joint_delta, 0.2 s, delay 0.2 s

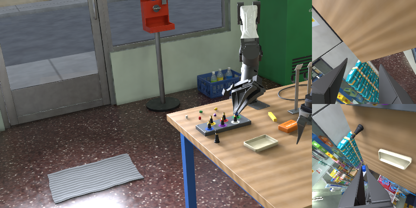R joints 52 -15 138 7 97 -49, 321 -53 106, 57 53 -63, -77 8 -63, 9. L joints -12 -14 119 50 79 26, 338 306 124, 45 -10 -89, -49 80 -34, 75. Camera 1158 1034 700, -41 -84 -37, -88 47 -9

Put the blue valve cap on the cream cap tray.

R543592444492481808497
